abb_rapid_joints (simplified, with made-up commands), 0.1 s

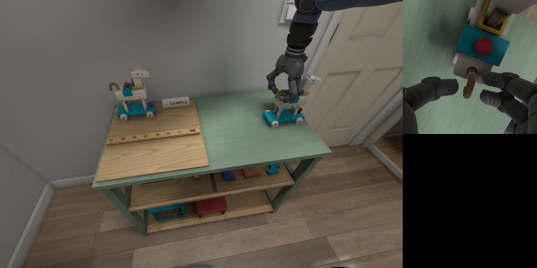R joints 128 43 -131 105 -72 20 -61, 764 -353 152, 3 -4 -100, -90 -44 -1, 32, tips 0 -28 158, 15 27 160, -15 26 160. Torso joints 533. Camera 136 -8 589, 68 -1 -73, -2 -100 0
MoveAbsJ [128.0,42.9,-131.1,104.7,-71.5,19.7,-60.5], v10, fine, tool0;
g_MoveTo 31.9;
Set_thumb [0.0,-27.8,158.3];
Set_index [15.2,26.8,160.4];
Set_middle [-15.2,26.4,160.3];
Set_torso [533.3];

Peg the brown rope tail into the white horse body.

MoveAbsJ [127.5,42.6,-130.3,104.5,-71.2,20.7,-59.9], v80, fine, tool0;
Set_thumb [0.0,-27.5,158.4];
Set_index [15.2,26.9,160.3];
Set_middle [-15.2,26.2,160.3];
